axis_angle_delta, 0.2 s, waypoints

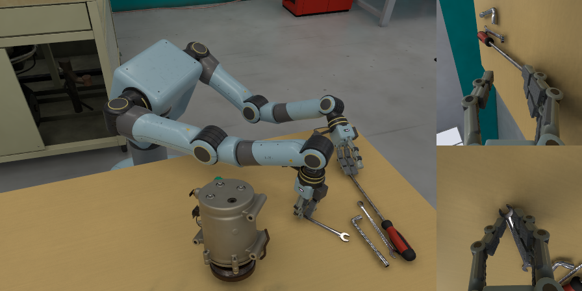R 765 -252 13, 2 -1 -100, 40 92 -1, 12. L 858 -28 38, 60 -67 -43, -28 32 -90, 47. Camera 851 -938 824, -35 67 -65, 88 47 1

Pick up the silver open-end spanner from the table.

right position: 0.3 -0.1 0.9; rotation: 0.03 -0.37 0.93 2.5; gripper: 3.4
left position: -1.3 1.8 -0.4; rotation: -0.58 -0.74 0.35 0.3; gripper: 4.7
